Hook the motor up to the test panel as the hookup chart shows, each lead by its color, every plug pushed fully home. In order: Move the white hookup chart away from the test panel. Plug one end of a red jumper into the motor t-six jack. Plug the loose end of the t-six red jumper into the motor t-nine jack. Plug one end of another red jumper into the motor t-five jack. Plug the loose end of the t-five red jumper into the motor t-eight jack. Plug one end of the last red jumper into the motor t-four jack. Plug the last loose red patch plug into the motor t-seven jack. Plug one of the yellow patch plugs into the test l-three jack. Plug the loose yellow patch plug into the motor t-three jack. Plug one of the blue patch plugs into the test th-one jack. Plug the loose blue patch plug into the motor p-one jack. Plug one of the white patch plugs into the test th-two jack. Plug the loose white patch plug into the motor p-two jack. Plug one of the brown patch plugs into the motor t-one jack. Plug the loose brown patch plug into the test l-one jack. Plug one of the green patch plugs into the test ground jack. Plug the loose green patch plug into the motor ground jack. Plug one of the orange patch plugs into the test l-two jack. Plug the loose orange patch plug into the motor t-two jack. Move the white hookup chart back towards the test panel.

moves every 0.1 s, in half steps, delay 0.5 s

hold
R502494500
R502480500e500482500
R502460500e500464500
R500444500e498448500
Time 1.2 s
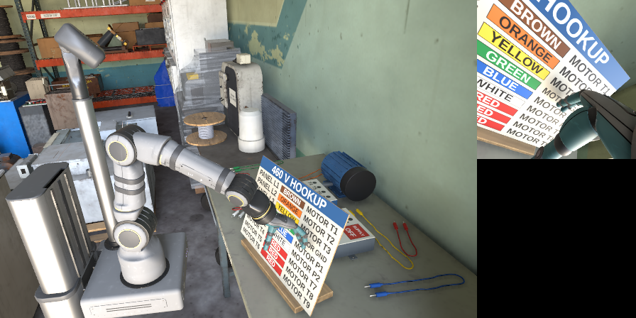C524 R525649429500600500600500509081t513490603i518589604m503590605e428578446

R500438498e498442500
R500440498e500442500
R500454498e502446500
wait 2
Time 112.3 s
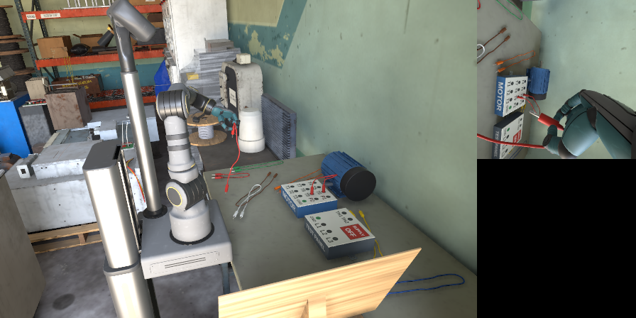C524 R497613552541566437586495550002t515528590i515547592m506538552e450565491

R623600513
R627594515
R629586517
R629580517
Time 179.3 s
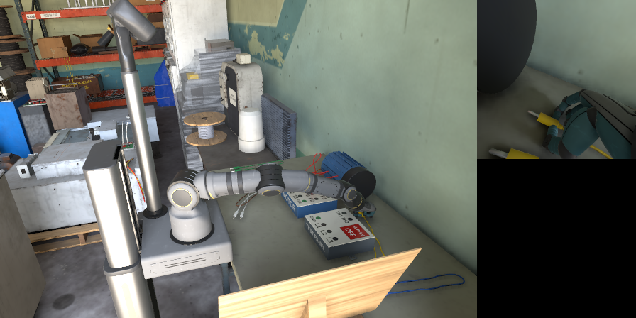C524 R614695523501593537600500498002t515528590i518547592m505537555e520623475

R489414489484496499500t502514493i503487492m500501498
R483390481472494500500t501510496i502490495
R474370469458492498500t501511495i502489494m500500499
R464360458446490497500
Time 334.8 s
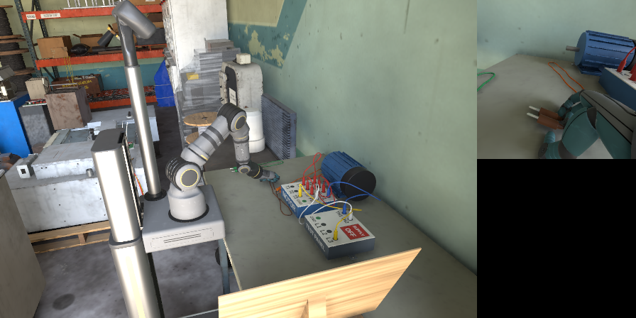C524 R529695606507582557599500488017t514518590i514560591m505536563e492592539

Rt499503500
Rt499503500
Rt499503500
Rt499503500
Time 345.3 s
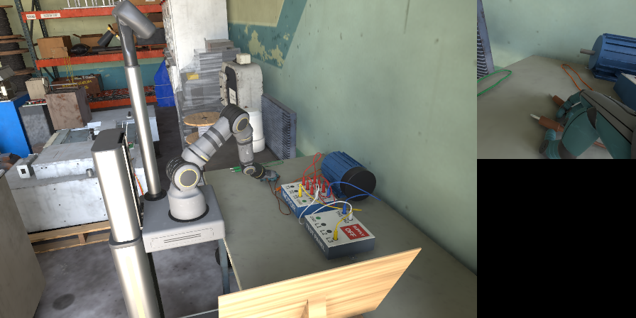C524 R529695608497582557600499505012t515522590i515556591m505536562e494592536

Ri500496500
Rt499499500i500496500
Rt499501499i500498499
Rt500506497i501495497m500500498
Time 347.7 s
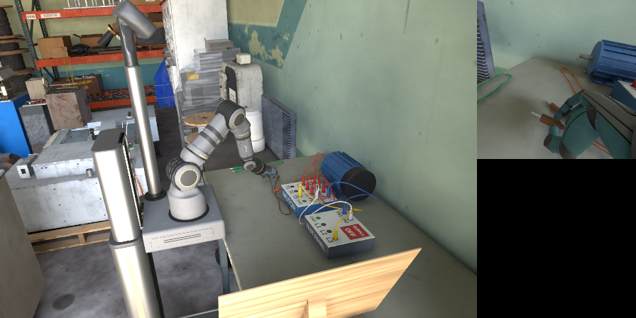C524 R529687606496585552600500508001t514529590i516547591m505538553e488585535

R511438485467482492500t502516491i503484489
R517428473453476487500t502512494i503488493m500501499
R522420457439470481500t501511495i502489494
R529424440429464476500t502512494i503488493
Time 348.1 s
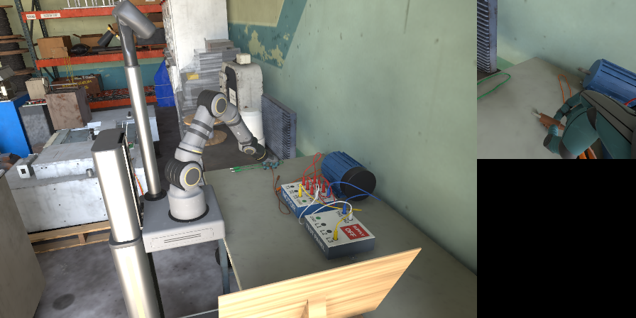C524 R531674603495594534599499517001t514529590i516547591m505538552e473576537

R536440426424462472500t501511495i502489494
R547462409424462466500t502513493i503487492m500499501
R554480399426462462500t502514492i503486491
R558492391429464456500t501510495i501489494
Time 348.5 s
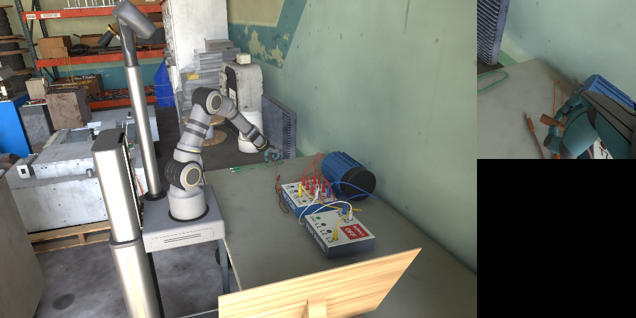C524 R534664599500599514596496528001t514529590i515547592m505538552e472573532

R558500391433464454500t502511494i503489493
R554506397441468453500t502512494i502488492
R547516409450472459500t502511495i501489493
R538530430462478468500
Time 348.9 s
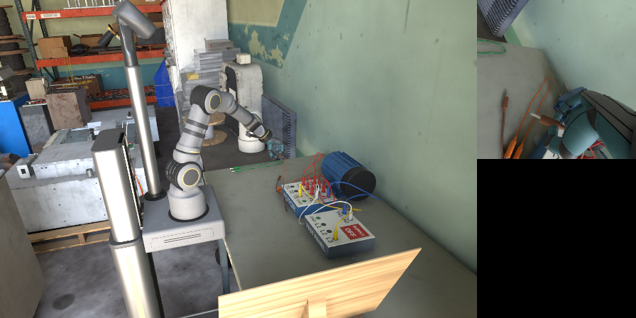C524 R541657586517596477588496547001t514529590i515547592m505538552e470571528

R529544450475484477500
R520556467
R515560479
R507552488i502490494
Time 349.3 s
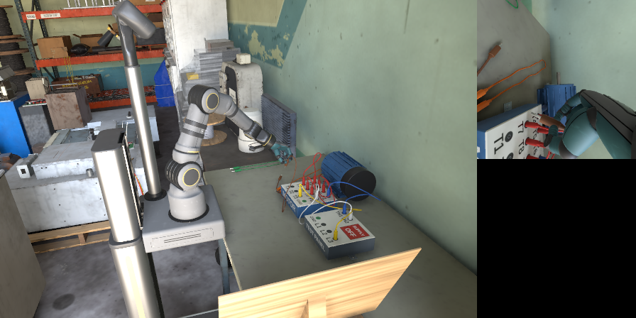C524 R550657569543577453577495563001t514529590i515547592m505538553e469571528

R504538494
R502524498
hold
hold
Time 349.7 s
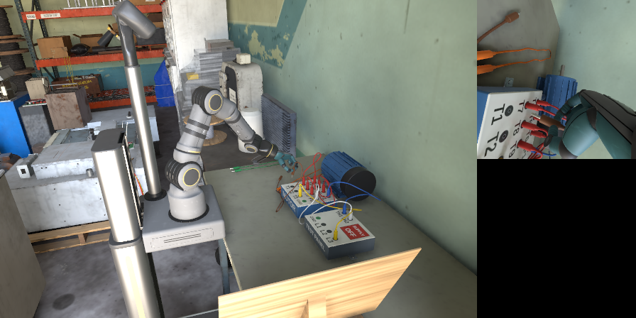C524 R554662563553567449573495569001t514528590i515547592m505538553e472572529

hold
hold
R504506502
R506512504e505508514
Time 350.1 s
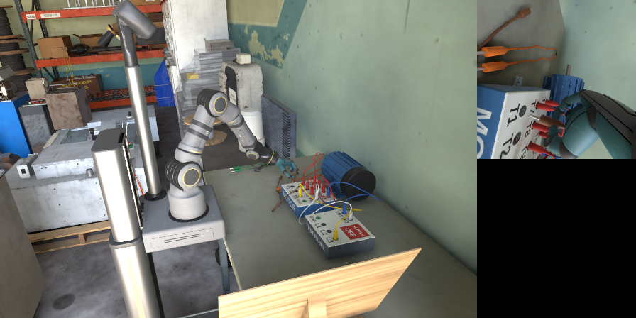C524 R554669562554567449572495569001t513529590i518547592m505538553e476575532

R506512504
hold
hold
hold
hold
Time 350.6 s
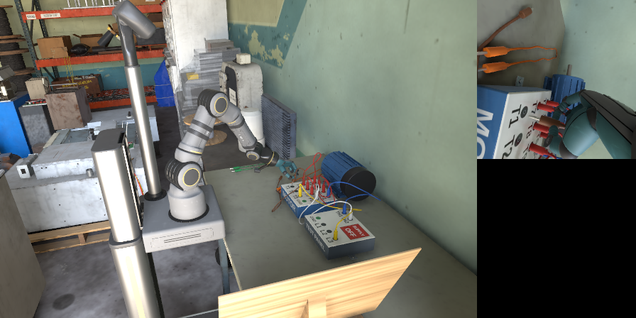C524 R555669562554567449572495569001t513529590i518547592m505538553e477576533

R502502498
R502504498
R502506498
R500506498t504511494
R500506500
R500506500
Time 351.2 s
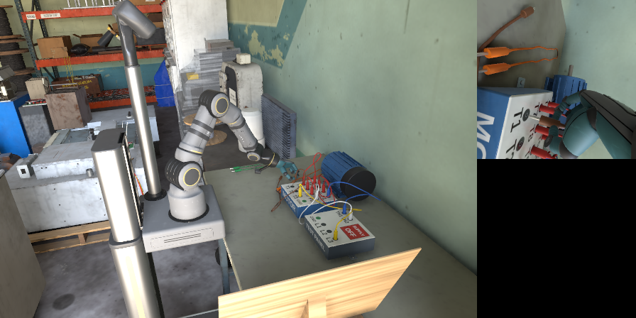C524 R555671563554567449572495569001t513529590i518547592m505538553e477577534

R496508500
R490510501
R484508501t504513493i500488492
R484506503i500488493
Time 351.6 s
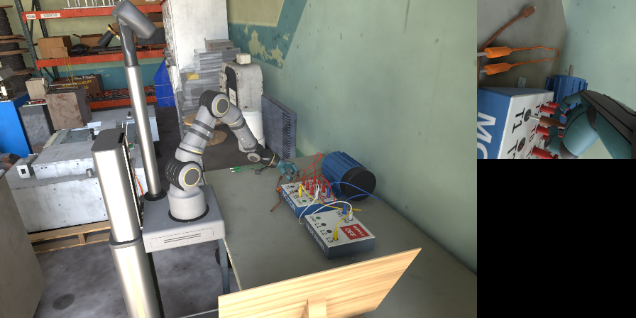C524 R555671563554567449572495569001t514528590i518547592m505538553e478577535

R486504501
Rt504516491i502486491
Rt504518490i503484490
Rt504520488i504483488
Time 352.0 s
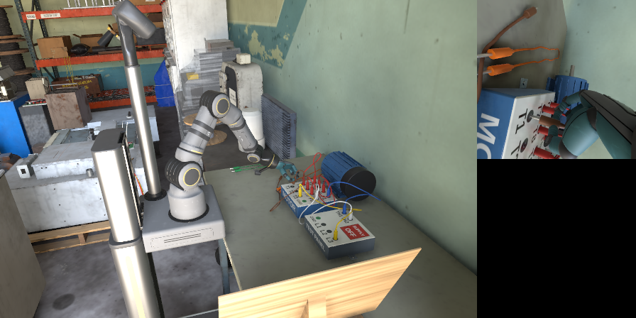C524 R555672563554567449572495569001t514528590i518547592m505538553e478577535

R500502500t503522487i504480485
Rt504523485i505479483
Ri505479484
R500502498t504522485
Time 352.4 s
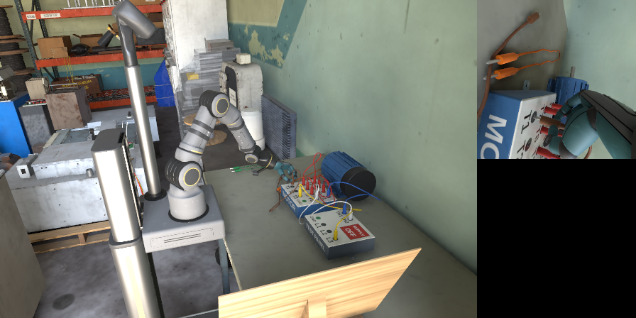C524 R553673563554567449572495569001t514528590i516547592m505538553e477577535

R500504498
R500510498
R500516498
R500524498
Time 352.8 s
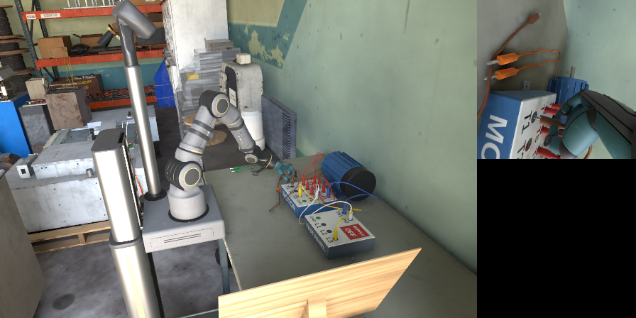C524 R553673563554567449572495569001t514529590i515547592m505538553e477577535

R500528498
R498528496
R498532496
R498532496
R500528496
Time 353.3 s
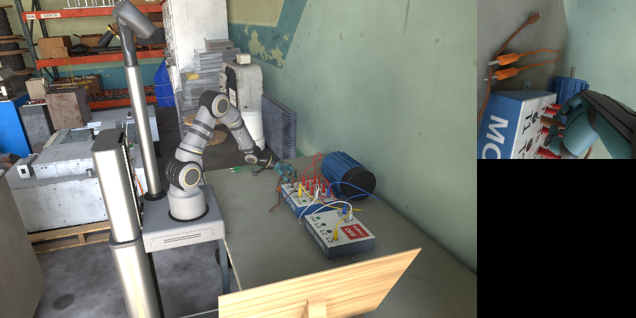C524 R552674563554567449572495569001t514529590i515548592m505538553e478578536

hold
hold
R502514498
R502506498
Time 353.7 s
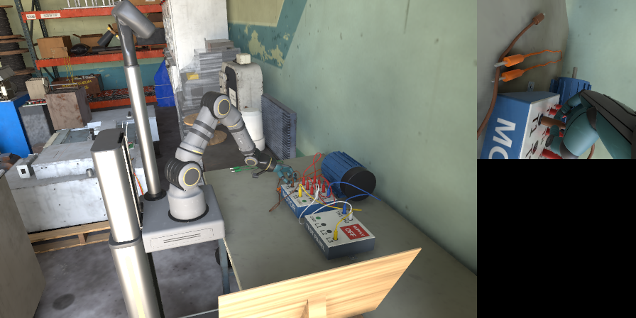C524 R552676563554567449572494569000t512530590i515548592m505538553e479579537

R502504498
hold
hold
R502506498
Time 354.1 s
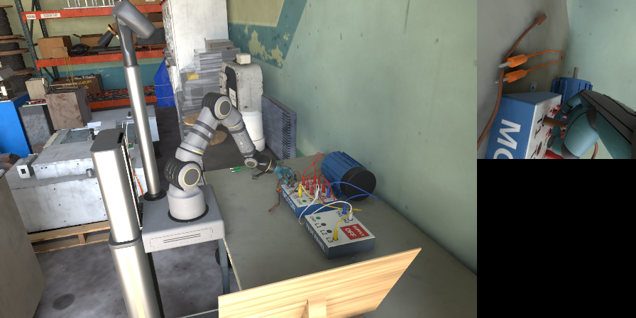C524 R552677563555567449572493569000t510530588i515548592m505538553e480580537

hold
hold
R502502498t503511495i502488493
R502500498t499500500i500499500
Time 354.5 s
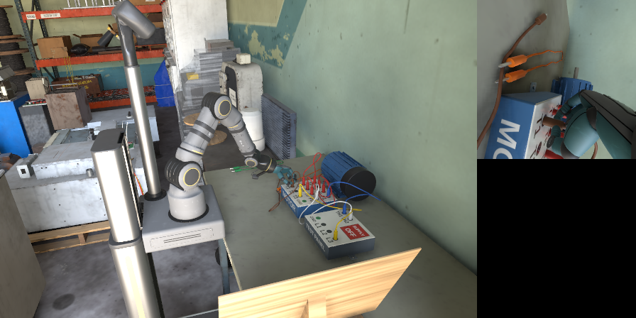C524 R552677563554567449572494569000t511530589i515548592m505538553e479579537

Rt500499500i500501500
Rt500498500
R502500498t500498500i499502499
Rt500497500
R498496502t501491501i498510499m500499504
R492490508t501489501i498512499m500500505
R483474517t502493501i499509500m500500505
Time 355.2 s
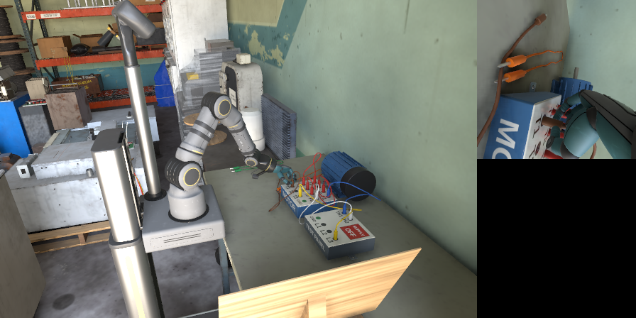C524 R552677563554567449572495569003t511528589i516550593m505538553e479579537

R473458524i500503500m500500505
R470438532504504504500t502500500m500500505
R470422534508508508500
R476408539517518517500m500500502
R484398543528528526500
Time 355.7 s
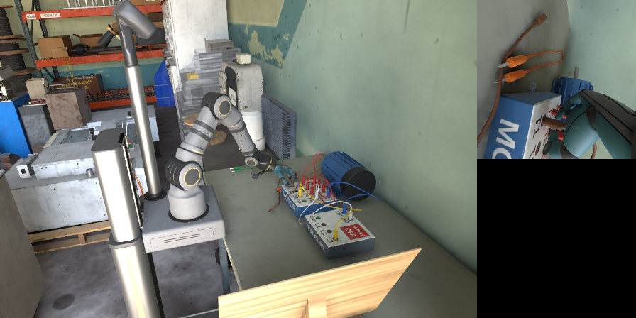C524 R552676564554567449572495569017t512519590i514560591m505537556e478579537

R493394546542538534500
R497396554552544537500
R498410564560548537500
R498428576564550536500
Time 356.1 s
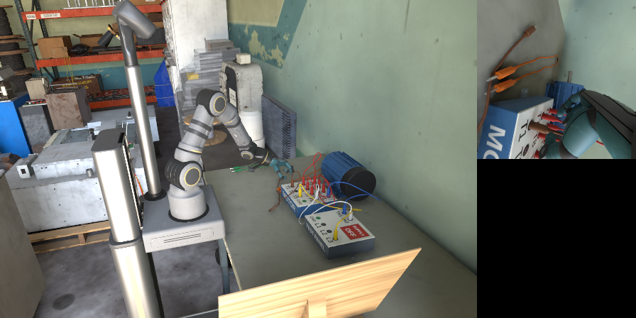C524 R548669568552568449573495568019t513518590i514561592m505537561e474575535

R497460586568550532500
R497490588570552528500
R497524580571552522500
R496552566573554516500
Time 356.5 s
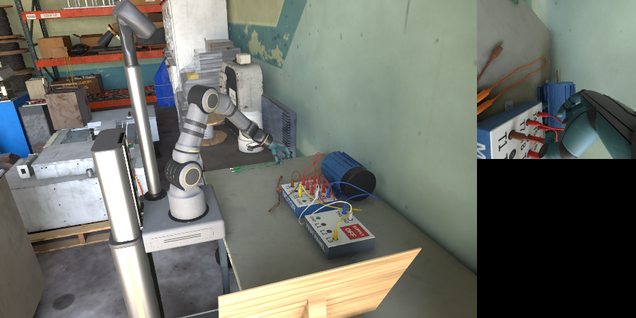C524 R545652576530585457586495551018t514518590i514561592m505537562e468570528

R497580550575554510500
R496600536574554504500
R495606526568550500500
R493604522564546496500e474528572
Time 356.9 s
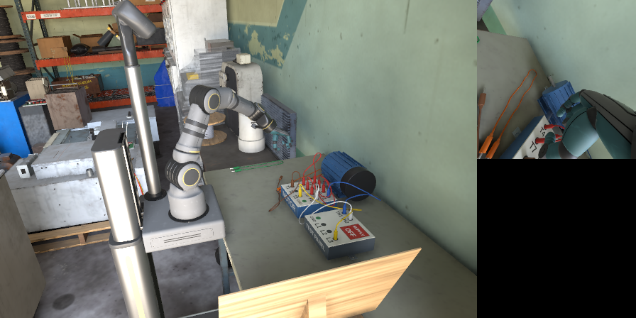C524 R544647590507599485597497525018t514518590i514561592m505537562e472572530

R493600518558540495500e461538588
R493600514550536493500e467548592
R493596510540530494500
R494588508530520494500
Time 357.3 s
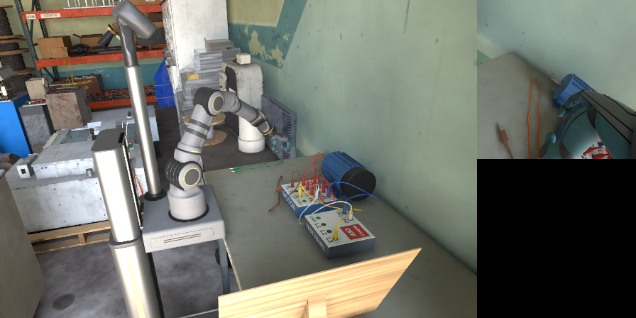C524 R544658599503598521600497496018t514518590i514561592m505537562e473575535

R498576506520512497500
R498558504512506497500
R500540500
hold
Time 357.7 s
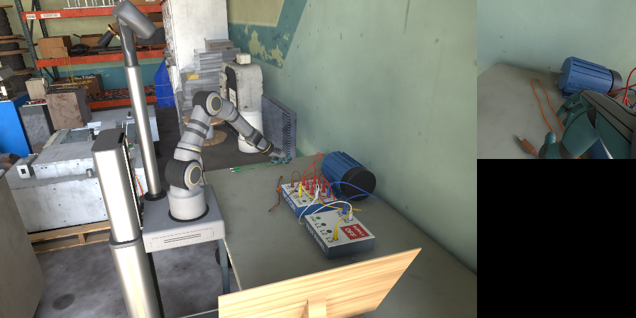C524 R543674603513588546597499474018t514518590i514561592m505537562e469581548

hold
hold
hold
hold
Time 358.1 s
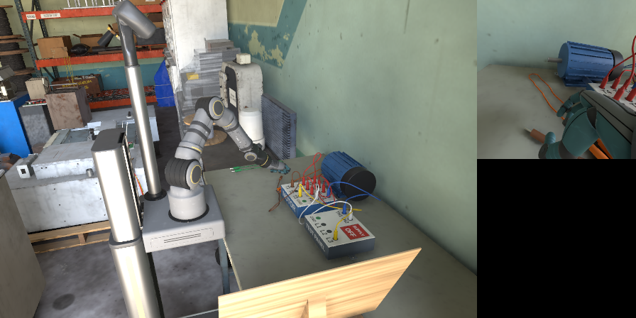C524 R543685604518582554595500468018t514518590i514561592m505537562e472587553

R502510504500502500500
R504520508500504500500
R505534514500506500500
R505540514500506500500
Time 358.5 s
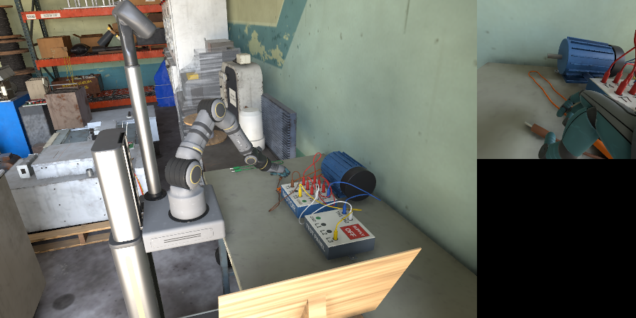C524 R543687604519582554594500467018t514518590i514561592m505537562e473588553

R505538512
R504532508
R502520504
hold
hold
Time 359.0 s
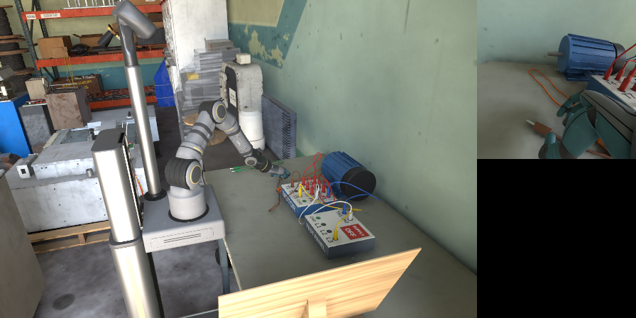C524 R543691606520582554594500465018t514518590i514561592m505537562e473592556

Rt500500501
Ri499500500
hold
Rt500502501i500498501
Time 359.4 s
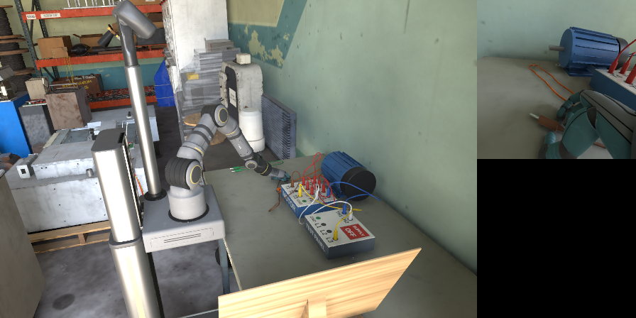C524 R544694607521582554593500464018t514518590i514561591m505537562e474595558

Rt500505500i500495500
hold
Ri501495500
Ri501495500
Rt500502500
Rt499502500i500495500
Rt499503500i500496500
Rt499504500i500496500
